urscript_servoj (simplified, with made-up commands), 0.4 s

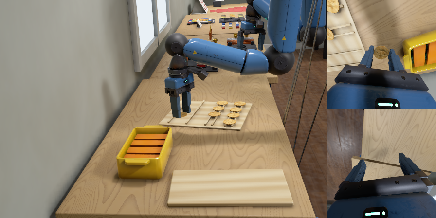R joints 27 -11 132 0 -114 19, 332 -345 160, 11 -6 -99, 72 70 4, 94. L joints 20 -2 110 0 -109 -36, 395 328 90, -1 -1 -100, 27 96 -1, 43. Torso joints 830. Base. Camera -137 1526 568, 42 -84 -33, -90 -42 -7
right: servoj([0.4742, -0.2000, 2.3079, -0.0023, -1.9860, 0.3281])
right: rq_move(0)
left: servoj([0.3456, -0.0395, 1.9262, 0.0054, -1.8951, -0.6197])
left: rq_move(138)
set_torso([0.830])
set_base([0.000, 0.000, 0.0000])

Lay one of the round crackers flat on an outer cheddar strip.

right: servoj([0.4729, -0.1999, 2.3077, -0.0032, -1.9861, 0.3290])
left: servoj([0.5109, 0.1632, 1.6856, 0.0026, -1.8467, -0.8917])
left: rq_move(139)
